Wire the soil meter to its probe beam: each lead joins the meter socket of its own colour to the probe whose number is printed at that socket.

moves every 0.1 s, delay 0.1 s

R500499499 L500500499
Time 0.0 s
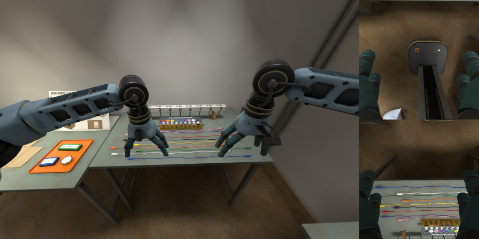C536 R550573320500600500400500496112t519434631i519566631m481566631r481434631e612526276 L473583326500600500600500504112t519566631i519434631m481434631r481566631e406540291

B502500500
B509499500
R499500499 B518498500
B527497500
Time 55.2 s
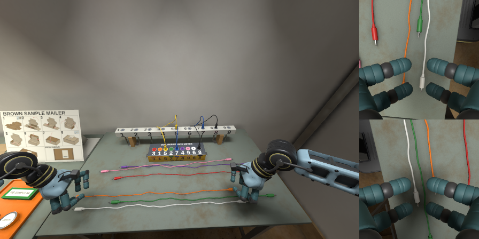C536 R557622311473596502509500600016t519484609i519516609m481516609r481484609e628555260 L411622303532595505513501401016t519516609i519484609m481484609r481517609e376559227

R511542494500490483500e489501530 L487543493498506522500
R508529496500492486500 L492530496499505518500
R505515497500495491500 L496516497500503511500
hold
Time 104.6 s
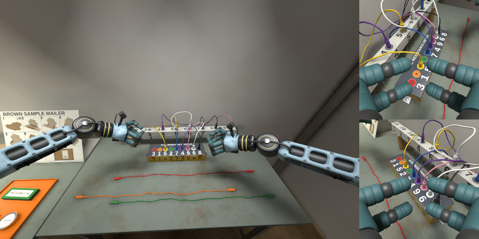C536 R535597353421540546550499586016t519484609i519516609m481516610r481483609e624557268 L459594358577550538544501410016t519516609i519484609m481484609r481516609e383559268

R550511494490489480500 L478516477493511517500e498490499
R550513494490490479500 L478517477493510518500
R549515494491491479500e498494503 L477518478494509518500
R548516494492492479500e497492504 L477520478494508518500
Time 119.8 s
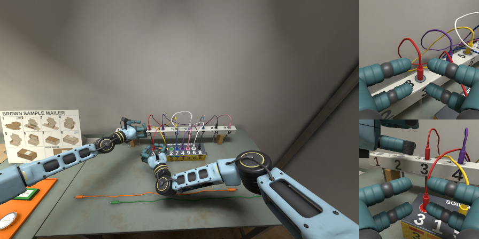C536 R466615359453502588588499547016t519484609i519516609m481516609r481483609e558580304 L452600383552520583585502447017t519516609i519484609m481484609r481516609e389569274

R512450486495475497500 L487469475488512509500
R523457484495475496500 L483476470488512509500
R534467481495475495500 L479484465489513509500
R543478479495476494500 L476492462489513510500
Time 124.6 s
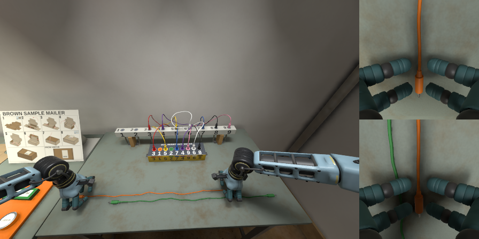C536 R556645320496600499495501600016t519484609i519516609m481516609r481484609e616557283 L398646312505600500506500400016t519516609i519484609m481484609r481516609e376560244

L500510499
L500506498r500500501
R500505499t500505500i500495500m500497501r500504501 Lt500495500i500505500m500503501r500497501
Lm500503502r500497502
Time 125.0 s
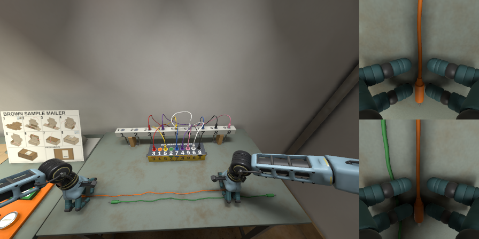C536 R556649321496600500495500600016t519484609i519516609m481516607r481484607e615559285 L398649313504600500506500400016t519516609i519484609m481485607r481515607e376561247

Rm500497502 Lm500503502r500497502
Rt500504501i500496501m500497502r500503502 Lt500496501i500504501m500503502r500497502
Rt500504501i500496501m500502502r500498502 Lt500496501i500504501m500498502r500502502
Rt500505501i500496501 Lt500496501i500504501
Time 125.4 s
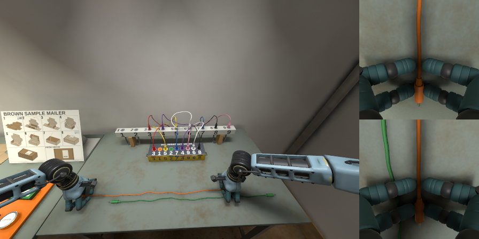C536 R556649321496600500495500600005t519490609i519511608m481513607r481488607e615559285 L398649313504600500506500400006t519511609i519489608m481487607r481512607e376561247

Rt500505501i500495501 Lt500495501i500505501
Rt500505500i500495500 Lt500495500
Rt500500499i500499500 Lt500495500i500505500
Rt500503497i500495496m500495498r500505498 Lt500497498i500505497m500504499r500496499
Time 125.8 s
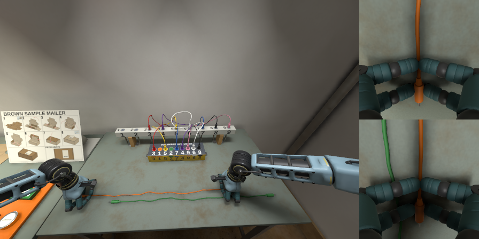C536 R556649321496600500495500600000t519494610i519508609m481514608r481487608e615559285 L398649313504600501506500400000t519506609i519492609m481487607r481513607e376561247

Rt500507495i500490492m500490495r500510495 Lt500494495i500510492m500510495r500491495
Rt500509493i500486489m500487492r500513492 Lt500491492i500514488m500514491r500487491
R501500499i500487490 L500501499m500512492r500488492
R501493499 L500494499t500492494i500513490
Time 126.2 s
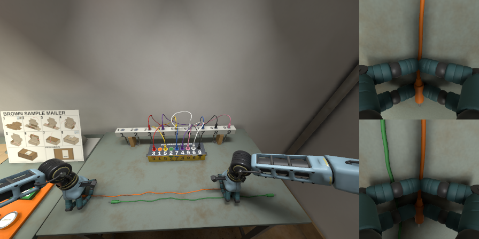C536 R556649321496600500495500600000t519495608i519508608m481511606r481489606e615559285 L398649312504600500506500400000t519505608i519493608m481489606r481511606e376561246

R500485499 L500485499m500511493r500489493
R499476499 L501476499
R499473498 L502472498
R499473498 L503473499
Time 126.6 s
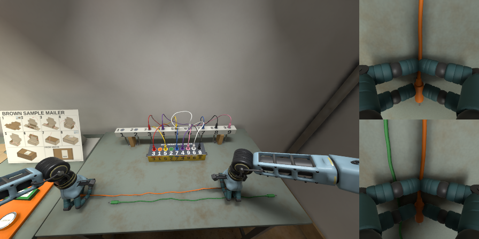C536 R556644320496600499495500600000t519495608i519507608m481511607r481489607e617557282 L398644312504600500506500400000t519505608i519494608m481489607r481511607e376559243

R499479499 L503479499
R499488500 L502488500
hold
R500499499
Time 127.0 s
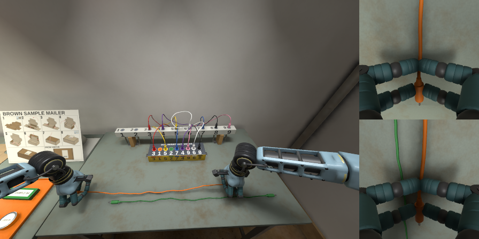C536 R555638320496600499495500600000t519495608i519507608m481511607r481489607e617555281 L399638312504600500506500400000t519505608i519494608m481489607r481511607e375558242

hold
hold
hold
R498487501500503507500 L501486502500497495500
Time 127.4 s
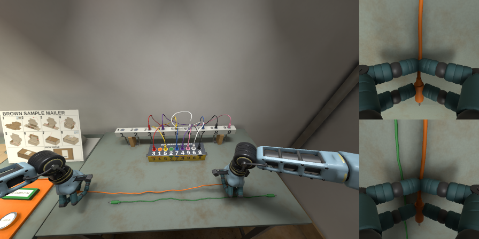C536 R555637320496600499495501600000t519495608i519507608m481511607r481489607e617555281 L399637312505600500506500400000t519505608i519494608m481489607r481511607e375558242

R496473504500505514500 L502471505501494490500
R493457506501507520500 L503454508502491486500
R492447507501508522500 L503444510502489486500
R491441509501508522500 L503437513502488486500
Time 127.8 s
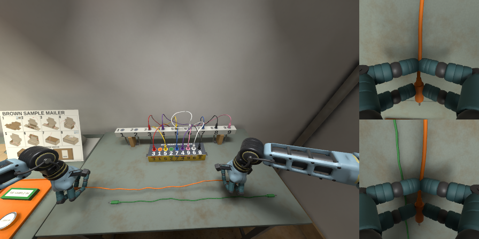C536 R554630321483599500500500600000t519495608i519507608m481511607r481489607e621554276 L399630313513599502511500401000t519505608i519494608m481489607r481511607e375557240

R490439512501507523500 L503434516502487487500
R488441517502507523500 L503436523503486488500
R488445523503507523500 L503439531503485488500
R487451530503508522500 L503446541504485488500
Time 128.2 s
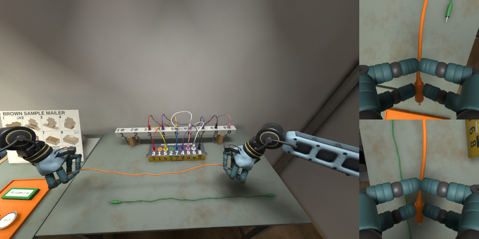C536 R549610326459591504509500600000t519495608i519507608m481511607r481489607e625553268 L400608319528596508526500403000t519505608i519494608m481489607r481511607e375555239

R487459536503508522500 L503453549505486489500
R486467542504508522500e494495512 L502461555505486489500
R487474546505508522500e493498515 L502467560506485490500
R488480548506509522500 L501473563506485490500e515496545
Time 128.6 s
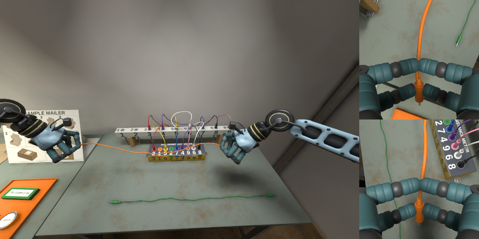C536 R544595337438578511518501598000t519495608i519507608m481511607r481489607e624552270 L401591335538591518542500409000t519505608i519494608m481489607r481511607e376555250

R489485549506510521500 L501477564507485490500e518494546
R488489550507511521500 L501482565508485491500
R486492550507512520500 L501484566508484491500
R482493549508513519500 L502485567509484491500
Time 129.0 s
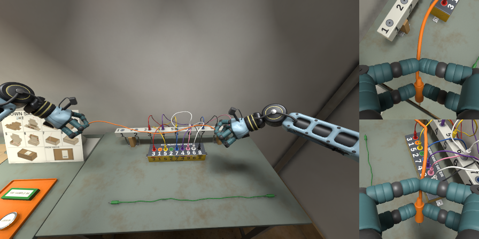C536 R539589354423559522528500596000t519495608i519507608m481511607r481489607e621552275 L401583357545584530557499418000t519505608i519494608m481489607r481511607e382553265

R476494547508513518500 L504485566509485492500
R466495542509514518500 L507485563510485492500
R456495536509515517500 L510485557511485492500
R447496525509516516500 L512486546511485492500
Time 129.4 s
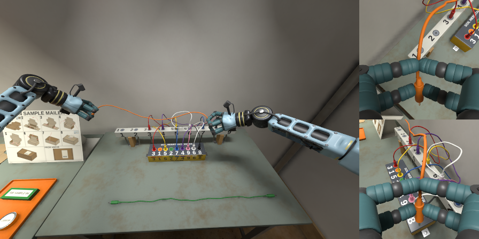C536 R531586371416539538541500591000t519495608i519507608m481511607r481489607e615557283 L402577379547576546570500428000t519505608i519494608m481489607r481511607e392551281

R441496514509517515500 L513487534512485493500
R436497501510518513500 L514488520512486493500
R435497491510519512500 L515490509513486493500
R435498484510519511500 L515493500513487493500
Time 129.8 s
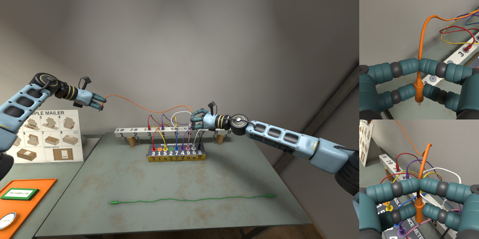C536 R512584378420520557558500582000t519495608i519507608m481511607r481489607e608562290 L406573393544565562581501441000t519505608i519494608m481489607r481511607e396552285

R437501481509520509500 L516496495513488493500
R439507480508521507500e443503533 L517500493514489493500
R441514480507522505500e435516530 L517505492515490493500
R445524479506523504500 L516515491515491493500
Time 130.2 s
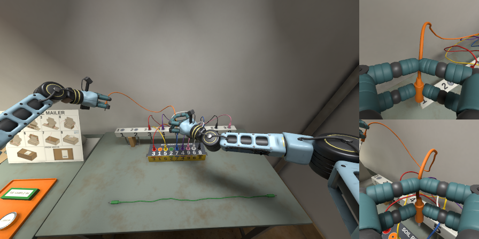C536 R489584373436503577577500564000t519495608i519507608m481511607r481489607e589559304 L411571394537549579590502456000t519505608i519494608m481489607r481511607e387557273

R451534479505523503500 L515526491516492493500
R465547481504524502500 L512541491516493493500
R479555486503524501500 L510550492517494493500e495518488
R490557493501524500500 L507553495518496494500e502519496
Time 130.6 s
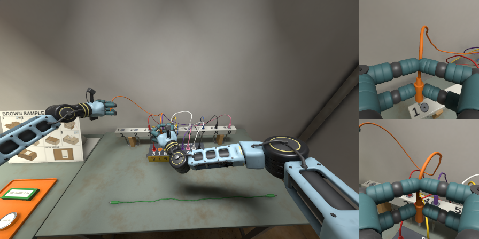C536 R475594368456497590590500544000t519495608i519507608m481511607r481489607e571569307 L415578392533533589594502465000t519505608i519494608m481489607r481511607e384561268

R495553501500524500500 L508549498518498494500e506522504
R498541508499523500500 L507538501518500494500
R499528512499522500500 L507526503517502494500
R500515509499516500500 L505513502512502496500r500488492
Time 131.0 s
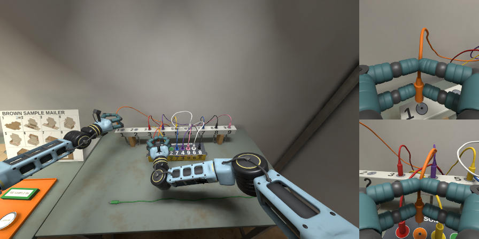C536 R473611369482496598598499518000t519495608i519507608m481511607r481489607e553583303 L417595392531512594595502469000t519505608i519494608m481489607r481511607e385568267

hold
R501502499499503500500
L502499499501500500500
R501499499
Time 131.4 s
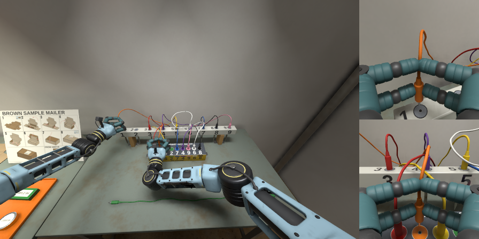C536 R474616372496497600600499504000t519495608i519507608m481511607r481489607e544586299 L418598393533501595594502467000t519505608i519494608m481489607r481511607e387570270

hold
hold
hold
L502498498
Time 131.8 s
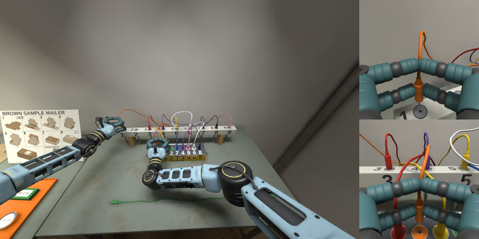C536 R473616372496498600600499504000t519495608i519507608m481511607r481489607e544586299 L418598393533501595594502467000t519505608i519494608m481489607r481511607e387571270

R502498499 L503497498
hold
hold
hold
R501503498 L501503499
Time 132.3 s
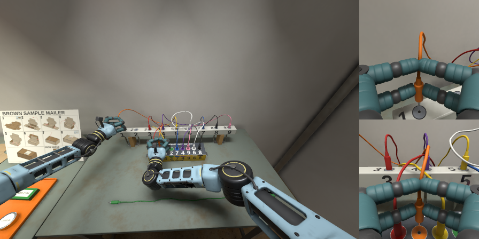C536 R474615372496498600600499504000t519495608i519507608m481511607r481489607e544586299 L418598393533501595594502467000t519505608i519494608m481489607r481511607e387571270

R501507498501500500500 L501507498
R501510498 L502510498
R501510498501500501500 L502510498500500501500
R501509499 L502509499
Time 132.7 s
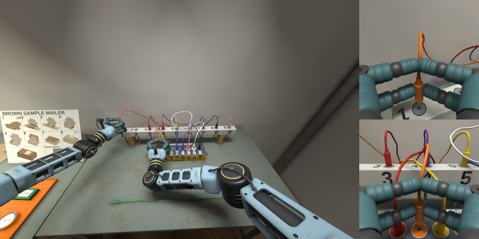C536 R474618372496497600600499504000t519495608i519507608m481511607r481489607e543587298 L418601393533501595594502467000t519505608i519494608m481489607r481511607e387571270

R502508499 L501508499
R501505499 L501505499
hold
hold
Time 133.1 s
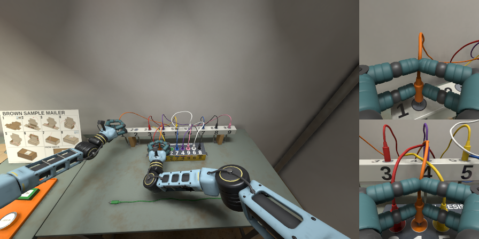C536 R474620372496496600600500504000t519495608i519507608m481511607r481489607e542588298 L418603393533501594594503467000t519505608i519494608m481489607r481511607e388572271

hold
R501504500t500509493i500485488m500487490r500513490 L501504500t500491492i500515487m500514489r500487489
R501507500t500510491i500484485m500485488r500515488 L501507499t500489491i500516485m500516487r500485487
R501510500 L501510500i500517485
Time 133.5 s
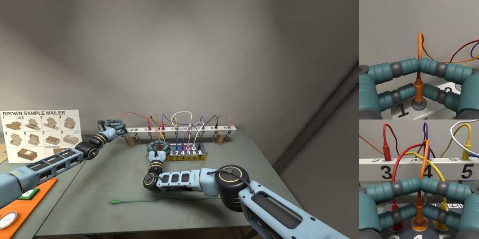C536 R473621372496497600600500504000t519495608i519507608m481511607r481490607e542588298 L418604393533501595594503467000t519505608i519494608m481489607r481511607e388573272

R501511501t500511491i500483485 L501512500r500484487
R501512502 L501513501
R501513502 L501515501499500500500
R501511502 L501514502
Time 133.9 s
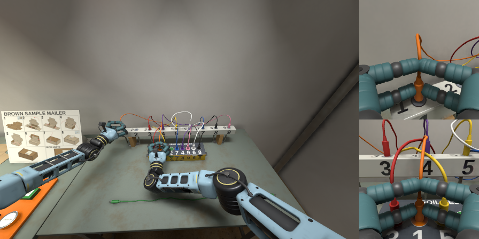C536 R473623373496496600600500504000t519496607i519507608m481511607r481490607e539590297 L418606394533501595594503467000t519505608i519494608m481489607r481510607e389574274

R501510502
Lt500491493i500514488m500513490r500488490
Rt500509493i500486488m500487490r500512490 Lt500493495i500512491m500511493r500490493
Rt500507495i500488490m500490493r500509493 Lt500494496i500509494m500508495r500493495
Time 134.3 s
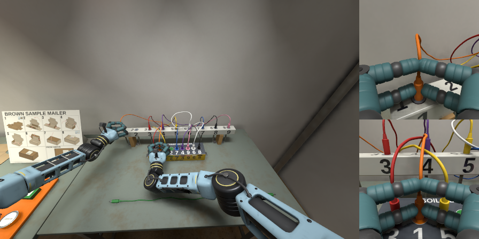C536 R473624373496496600600500504000t519496607i519507608m481510607r481491606e539590297 L418606395533501595594503467000t519505608i519494608m481489607r481510607e389574275

Rt500506497i500491494m500493496r500507496 Lt500496498i500506496m500505497r500496498
Rt500504498i500493496m500496498r500504498 Lt500498499i500504498m500503499r500498499
Rt500502499i500496498m500499500r500501500 Lt500497498i500505497m500504498
Rt500502499 Lm500505497r500497498
